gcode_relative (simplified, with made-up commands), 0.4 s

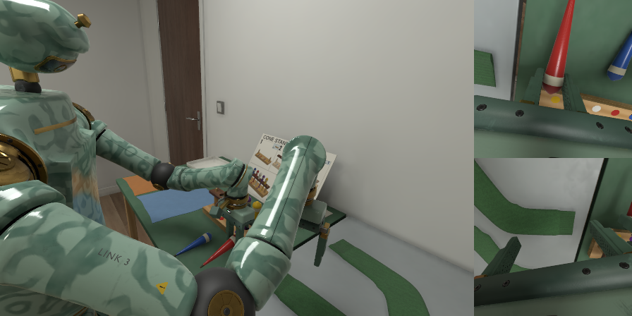R 539 -229 172, -2 1 -100, -56 83 2, 110. L 479 -48 72, -3 -2 -100, -29 96 -1, 29. Base. Camera 264 -565 520, 37 87 -32, 92 -38 2

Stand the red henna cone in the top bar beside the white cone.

T2 G91 G1 X-0.4 Y38.0 Z40.6 A4.5 B-15.6 C-1.2 S26.4
